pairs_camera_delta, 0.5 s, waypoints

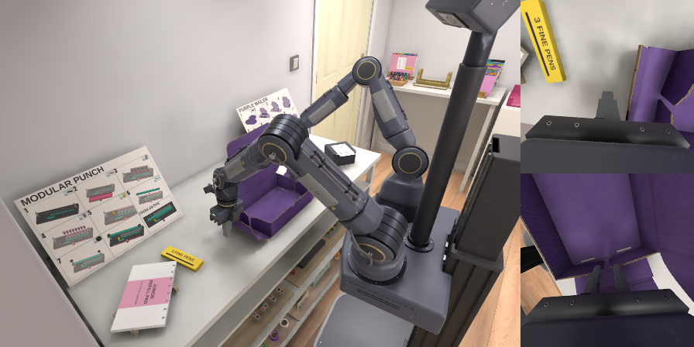R 146 18 1254, 1 87 50, -61 -39 69, 23. L -115 207 1018, -5 88 47, 67 -32 67, 0. Base. Camera 1594, -6 -84 -54

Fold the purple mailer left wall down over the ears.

R: position x=+1 y=+3 z=+2 rotation rx=-0.1 ry=+0.2 rz=-0.2 grip=+1 | L: position x=+0 y=+8 z=+6 rotation rx=-1.1 ry=+0.4 rz=-0.4 grip=+1 | base forward=+0 left=+0 turn_left=+0.0
